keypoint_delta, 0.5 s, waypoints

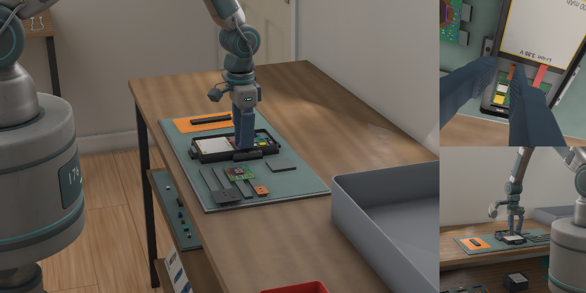R 29 665 1612, 0 100 0, -24 0 97, 23. Base. Camera 706, -1 39 92, 100 4 0

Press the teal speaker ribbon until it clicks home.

R499509499501501501501501501 B500500500
